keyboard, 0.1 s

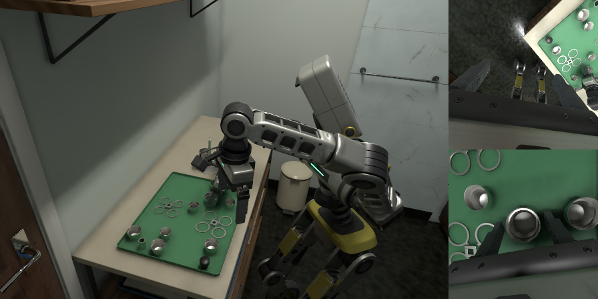R -15 827 984, -40 91 7, 17 0 99, 71. L 37 467 540, 0 100 0, -33 0 95, 110. Base. Camera 869, 2 52 86, 100 -5 0

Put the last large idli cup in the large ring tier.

R> x24
